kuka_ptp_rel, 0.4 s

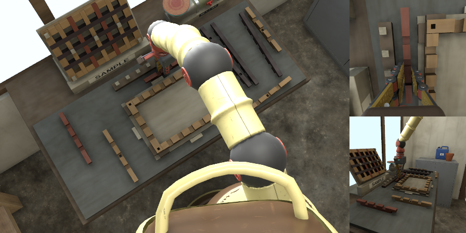R joints -17 48 32 65 0 35 83, 675 201 45, 0 0 -100, -91 -41 0, 16. Torso joints 410. Camera 73 235 1479, 28 -3 -96, -15 -99 -1

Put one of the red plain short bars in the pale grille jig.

PTP_REL {A1 -0.01, A2 -0.77, A3 -0.08, A4 0.44, A5 0.00, A6 0.42, A7 0.00}
GRIP(0.3)
